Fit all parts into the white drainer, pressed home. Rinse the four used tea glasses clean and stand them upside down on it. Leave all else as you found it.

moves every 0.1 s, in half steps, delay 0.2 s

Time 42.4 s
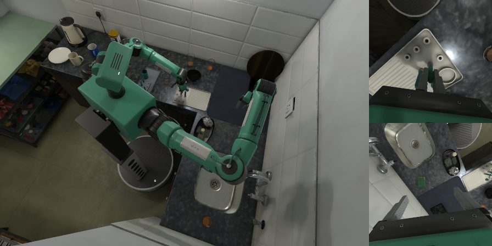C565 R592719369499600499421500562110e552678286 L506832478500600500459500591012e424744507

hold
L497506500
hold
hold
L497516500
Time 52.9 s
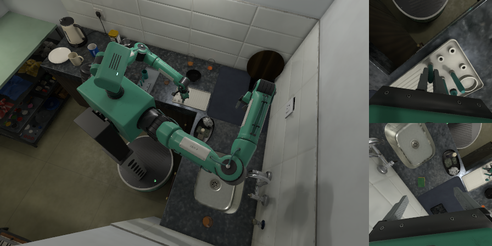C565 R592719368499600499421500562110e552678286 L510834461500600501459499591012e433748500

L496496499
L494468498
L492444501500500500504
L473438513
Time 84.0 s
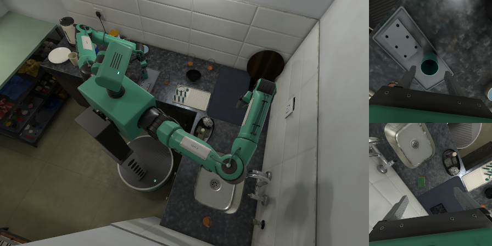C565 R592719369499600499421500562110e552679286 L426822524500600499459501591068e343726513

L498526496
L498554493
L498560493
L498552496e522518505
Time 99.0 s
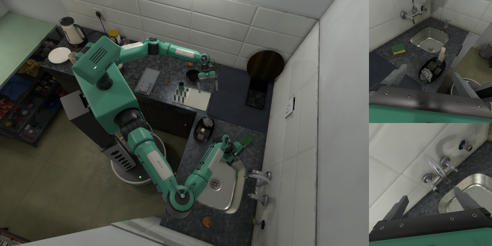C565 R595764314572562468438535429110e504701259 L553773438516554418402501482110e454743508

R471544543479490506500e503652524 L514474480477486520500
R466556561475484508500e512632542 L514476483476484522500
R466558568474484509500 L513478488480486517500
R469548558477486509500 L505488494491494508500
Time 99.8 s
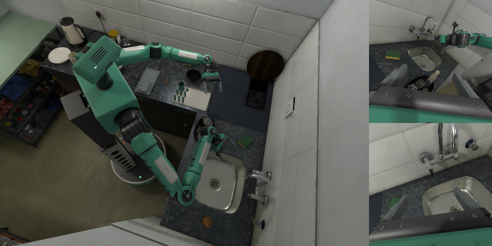C565 R584786334572557461452501412110e508753269 L560765432520535408410469469110e458746502

hold
hold
hold
R494496500 L496496502
hold
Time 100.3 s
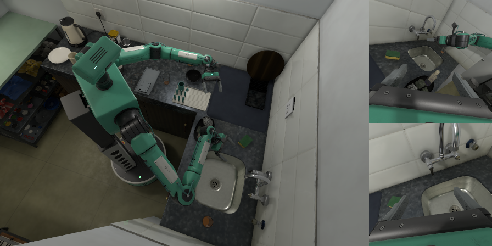C565 R584787335572558461452500412110e508754270 L560765431520535409410470469110e458746503

R496496499
hold
hold
R514510493492504491460
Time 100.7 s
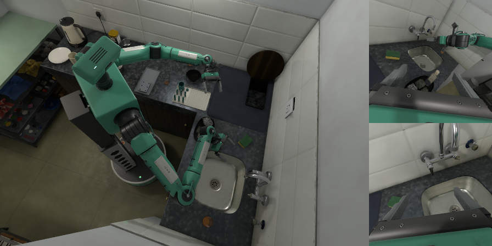C565 R583787334572558461452500412110e508753270 L560764432520535409410470469110e458746503

R534526485486510480460
R555540476481516470460
R564548471476518466462
R567554471473520464500
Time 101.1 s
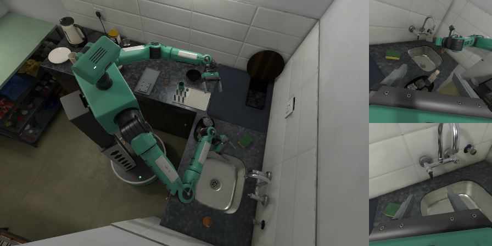C565 R589791332575547454448499415070e508757272 L560764432520535409410470469110e458746503

R567554471473520461500
R561554468478516468500
R555554466481510476500
R543550468489506485500
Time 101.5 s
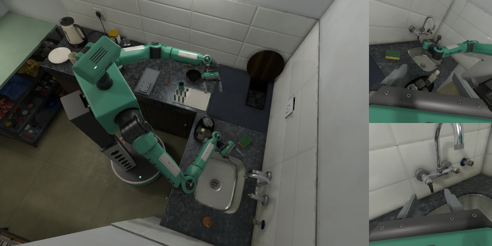C565 R604803325575516436435499424055e510770285 L560764432520535409410470469110e458746503

R531540473
R513520485
R502504494
hold
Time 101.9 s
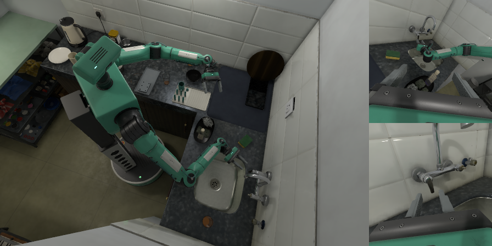C565 R614814319573505432432500427040e512777294 L560764432520535409410470469110e457746503

hold
R512498486 L496498502
R528502471
R537502463
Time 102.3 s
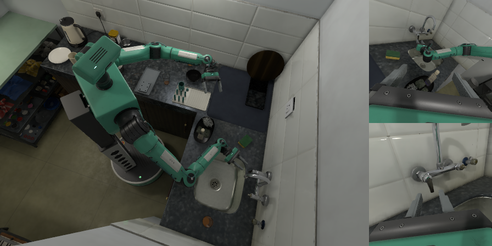C565 R614814318574505433432500426040e512777294 L560764432520535409410470469110e457746503

R540504463
R534502466
R524500475500500500460
R510498488
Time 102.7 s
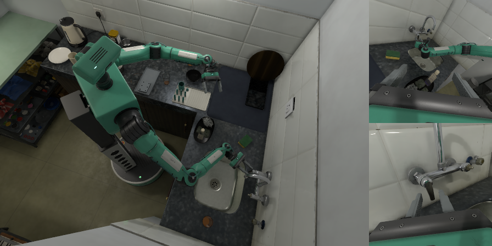C565 R623815310573505432432500427040e514776295 L560764432520535409410470469110e457746503

hold
R499498502
R499496504504498498500
R501498508519498493500
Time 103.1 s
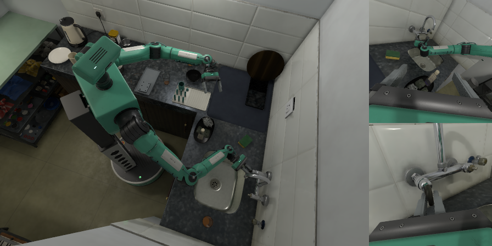C565 R626816307573505432432499427016e515775296 L559764432520535409410470469110e457746503

R502498513537500487500
R503496515546500484500
R504496517548500483500
R504494517551500483500
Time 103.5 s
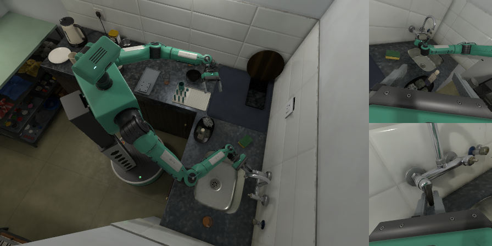C565 R626816309574513434433516428015e514775295 L559764432520535409410470469110e457746503

R504492517551500483500
R504490517551500483500
R504488517551500483500
R503488515550500482500
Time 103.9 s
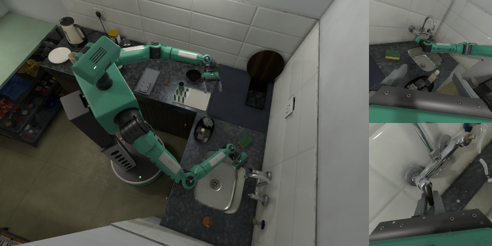C565 R627816312577528442437549440015e512775292 L559764432520535409410470469110e457746503

R503486515551500483500
R504484514551500483500
R502484513551502483500
R502484510544502485500
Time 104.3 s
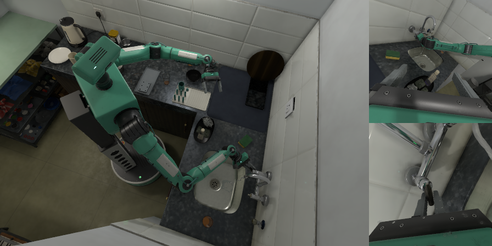C565 R628814314580538454444574463015e508776288 L559764432520535409410470469110e457746503

R502486510534500487500
R502488507519500493500
hold
hold
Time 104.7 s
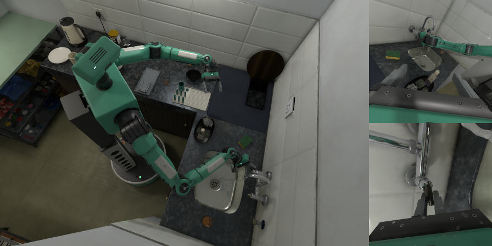C565 R628813316584542464451585484015e505776285 L559764432520535409410470469110e457746503

hold
hold
hold
R497496500500500500500
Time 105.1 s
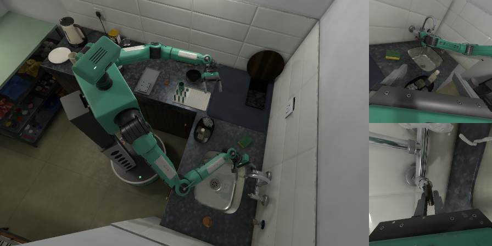C565 R628812316584542466451586486015e504776284 L560764432520535409410470469110e457746503

hold
hold
hold
R497496500500500500500
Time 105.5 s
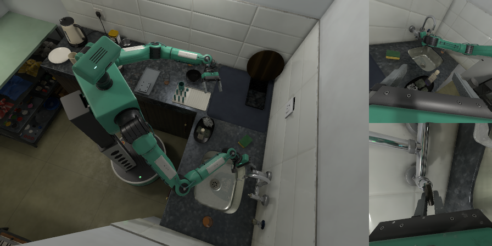C565 R628812316584542466451586486015e504776284 L560764432520535409410470469110e457746503

hold
hold
hold
R497496500501500498521
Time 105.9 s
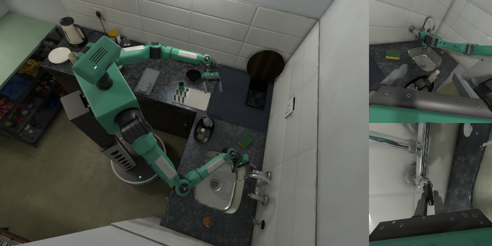C565 R628812316584542466451586485015e504776284 L560764432520535409410470469110e457746503

hold
hold
hold
hold
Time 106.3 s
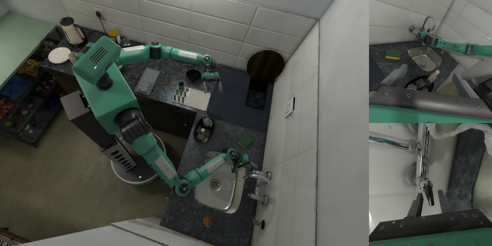C565 R628812316584541466452586485036e504776284 L560764432520535409410470469110e457746503

R484490507503502500500
R464478517
R444464526
R423458532497498500540
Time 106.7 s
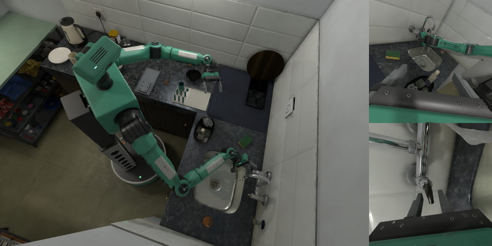C565 R626811317584542466451586487036e504776283 L560764432520535409410470469110e457746503

R419458533487492510540
R427460530473486519540
R440464525462480523534
R448470521458476527500
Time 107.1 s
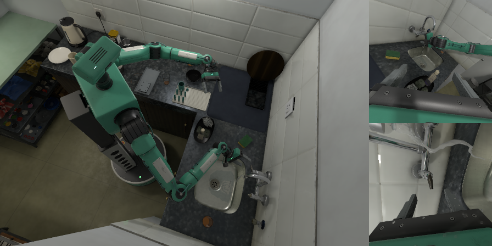C565 R613804323584543466449584482066e500773276 L559764432520535409410470469110e457746503

R452470519457476529500
R453470518457474529500
R452470519456474530500
R450470518455476528500
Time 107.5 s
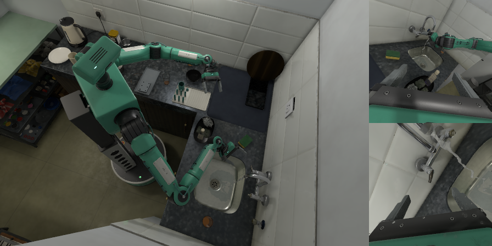C565 R600797328580550466440559446100e502762270 L560764432520535409410470469110e457746503

R450470518455476528500
R452470519457476529500
R457472516462478526500
R466478513470482519500
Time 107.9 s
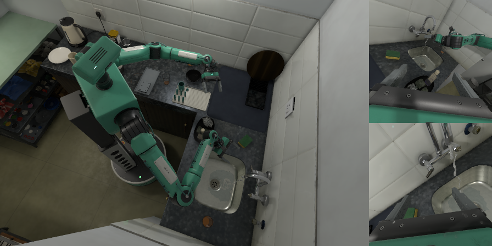C565 R589790332575555463444523420100e507753269 L560764432520535409410470469110e457746503

R478486507482490511500
R490494502493496505500
hold
R497496500
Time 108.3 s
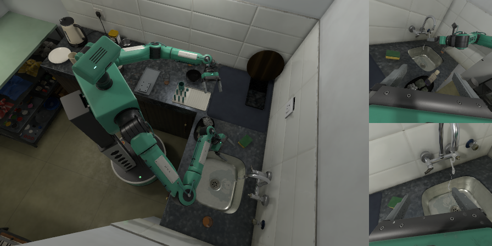C565 R583787334572557461453500412100e509750269 L560764432520535409410470469110e457746503

hold
hold
hold
R497498503
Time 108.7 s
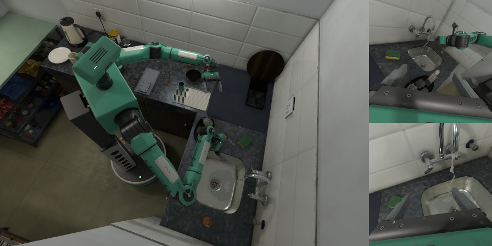C565 R583787334572557461453500412100e509750269 L560764432520535409410470469110e457746503

hold
hold
hold
hold
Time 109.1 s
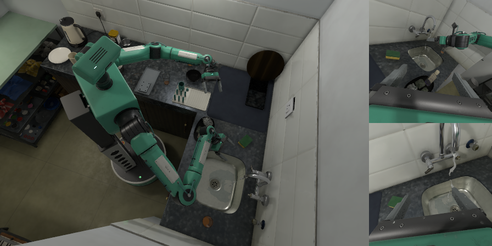C565 R583787335572557461453500412100e509750269 L560764432520535409410470469110e457746503

hold
hold
B500500505
B500500515
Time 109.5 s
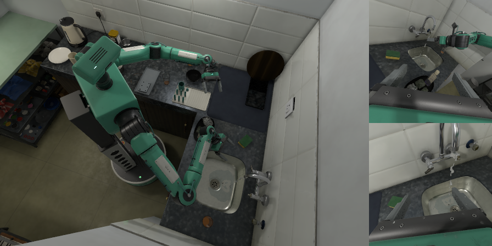C565 R583787335572557461453500412100e509750269 L560764432520535409410470469110e457746503

R496496502 B500500527
B500500537
B500500547
B500500556
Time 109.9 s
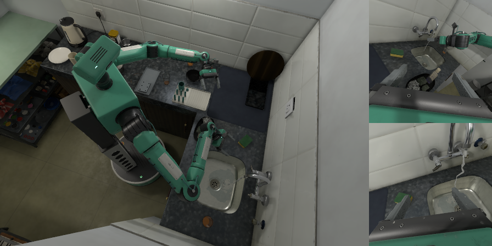C565 R586787345574557466458500409100e514750274 L557764441525535410412470464110e452746505

B500500562
B500500569
B500500573
B500500576
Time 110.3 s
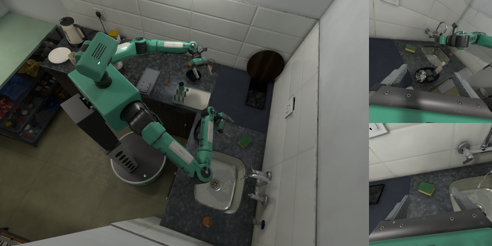C565 R590787379579557479475500403100e531750295 L544764468541535416420470448110e431746512

B500500576
B500500576
B500500575
B500500570
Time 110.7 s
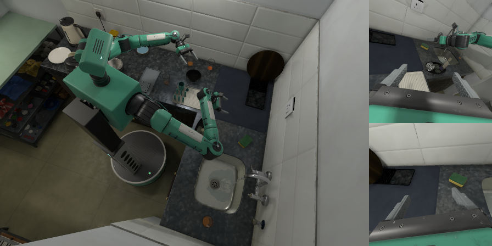C565 R586787423582557498498500400100e548750327 L520764499559535428434470431110e401746516

B500500562
B500500556
B500500547
B500500537
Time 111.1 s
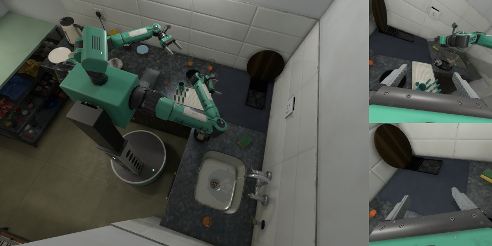C565 R573787461581557515518500402100e556750360 L494764522573535441449470419110e373746513

B500500526
B500500516
hold
hold
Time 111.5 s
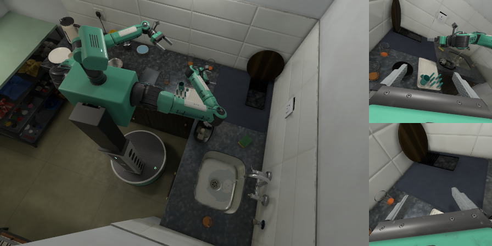C565 R564787478579557523528500404100e558750379 L479764531579535449458470414110e357746509

hold
hold
hold
hold
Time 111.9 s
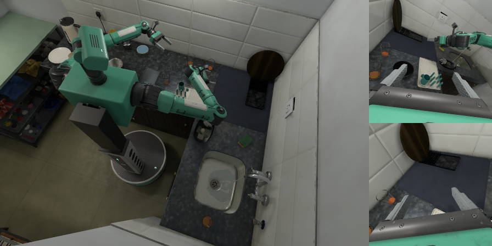C565 R564787479578557524529500404100e558750380 L479764531579535449458470414110e356746509

R497506521500492500486
R498516548500482500500
R499526572500474500500
R499532591500468500500
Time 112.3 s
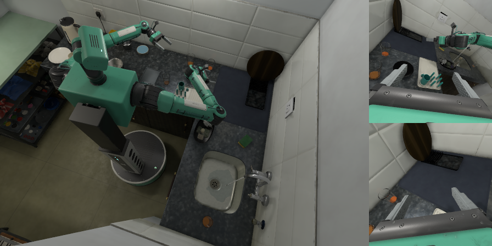C565 R564788483577557527533500406090e558751381 L479764531579535449458470414110e356746509

R498534598500466500500
R496534600501464498500
R495532595501464498500
R496534597500464500500
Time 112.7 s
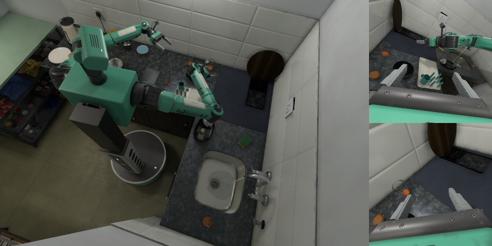C565 R564796503569558544554500416086e555758389 L479764531579535449458470414110e356746509

R496536597500466500500
R496540594502466501500
R498548585502470501500
R503556574501476498500
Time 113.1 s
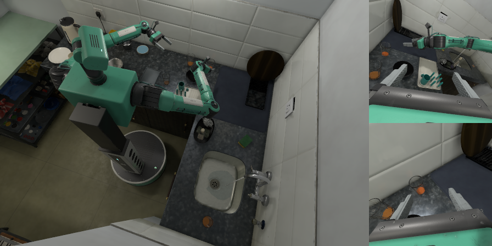C565 R564804525555558560574500433086e551764399 L479764531579535449458470414110e356746509

R505558549501486498500
R506550524
R503528505
hold
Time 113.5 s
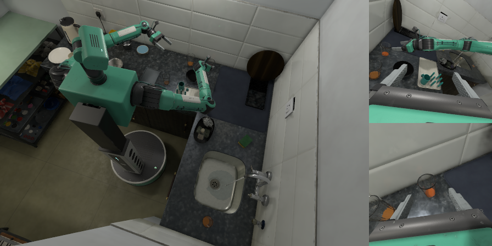C565 R565817539546557568583500444086e546769409 L479764531579535449458470414110e356746509

hold
hold
R504512520500500500495
R509528539
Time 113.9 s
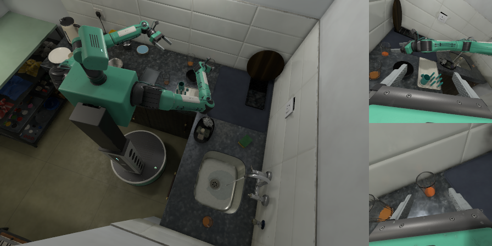C565 R566819539546557568583500444086e545770410 L479764531579535449458470414110e356746509

R514534549
R519536545
R522532539
R521528534500500500500
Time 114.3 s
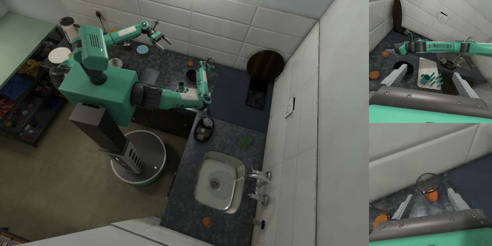C565 R569826548546557568583500444081e541772418 L479764531579535449458470414110e356746509

R519522530
R515520526
R507510514 L497498497
R500500503
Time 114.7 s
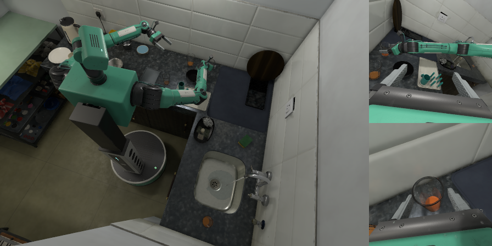C565 R574833556546557568583500444081e535773429 L479764531579535449458470414110e356746509

hold
R498496496500500500460
R497496497500500500460
R497496497500500500460
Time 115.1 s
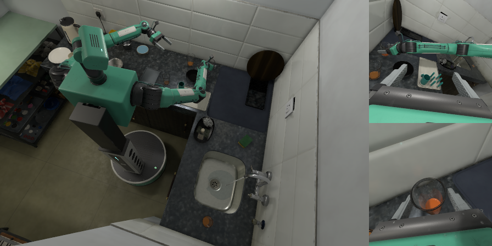C565 R575834557546557568583500444081e533773432 L479764531579535449458470414110e356746509

R497496497500500500460
R497496497500500500490
R497496497500500500490
R497492497500500500490
